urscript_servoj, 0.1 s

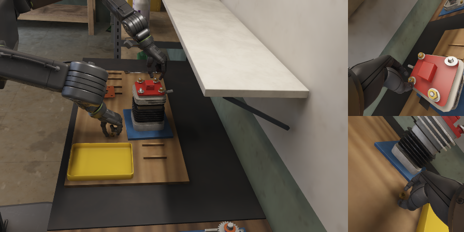R joints 90 28 -129 121 26 -65 113, 435 -71 24, 0 0 -100, 99 13 0, 15, tips 12 20 104, 13 60 105, 5 36 62, -8 34 55, -18 33 50. L joints 111 22 -122 89 84 -37 45, 604 32 202, 0 0 -100, -87 49 0, 11, tips 13 -23 104, 13 -56 105, 5 -37 62, -8 -34 56, -18 -33 50. Torso joints 779. Base. Camera 370 -1063 751, 24 81 -54, 97 -22 10
servoj([1.5690, 0.4954, -2.2570, 2.1112, 0.4467, -1.1392, 1.9636]) # right
rq_move(206) # right
set_thumb([0.012, 0.020, 0.104]) # right
set_index([0.013, 0.060, 0.105]) # right
set_middle([0.005, 0.036, 0.062]) # right
set_ring([-0.008, 0.034, 0.055]) # right
set_little([-0.018, 0.033, 0.050]) # right
servoj([1.9400, 0.3913, -2.1346, 1.5542, 1.4609, -0.6499, 0.7830]) # left
rq_move(222) # left
set_thumb([0.013, -0.023, 0.104]) # left
set_index([0.013, -0.056, 0.105]) # left
set_middle([0.005, -0.037, 0.062]) # left
set_ring([-0.008, -0.034, 0.056]) # left
set_little([-0.018, -0.033, 0.050]) # left
set_torso([0.779])
set_base([0.000, 0.000, 0.0000])

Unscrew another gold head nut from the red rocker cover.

servoj([1.5683, 0.4952, -2.2573, 2.1101, 0.4464, -1.1383, 1.9635]) # right
rq_move(205) # right
set_thumb([0.013, 0.020, 0.104]) # right
set_index([0.012, 0.060, 0.105]) # right
set_little([-0.017, 0.032, 0.049]) # right
servoj([1.9274, 0.3897, -2.1394, 1.5519, 1.4418, -0.6407, 0.7950]) # left
rq_move(244) # left
set_thumb([0.013, -0.028, 0.104]) # left
set_index([0.013, -0.052, 0.105]) # left
set_middle([0.005, -0.037, 0.063]) # left
set_ring([-0.009, -0.034, 0.056]) # left
set_little([-0.017, -0.032, 0.050]) # left
set_base([0.000, 0.000, -0.0003])
